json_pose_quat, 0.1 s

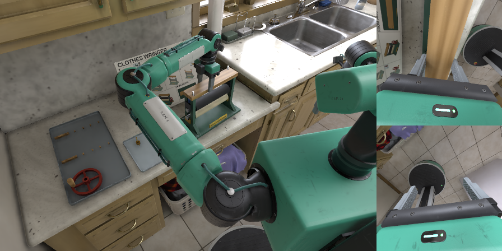R 364 -251 279, 0 0 -100, 0 -100 0, 110. L 654 143 226, -1 3 -100, -89 -46 0, 57. Base. Camera -146 378 856, 67 -13 -73, -20 -98 0
{"right": {"position": [0.364, -0.251, 0.279], "rotation": [0.001, 1.000, 0.000, -0.001], "gripper": 0.110}, "left": {"position": [0.654, 0.143, 0.226], "rotation": [0.008, -0.855, 0.518, 0.011], "gripper": 0.057}, "base": [0.000, 0.000, 0.000]}

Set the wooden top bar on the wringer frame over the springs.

{"right": {"position": [0.364, -0.252, 0.279], "rotation": [0.000, 1.000, 0.000, -0.001]}, "left": {"position": [0.655, 0.144, 0.224], "rotation": [0.006, -0.857, 0.515, 0.008], "gripper": 0.047}}
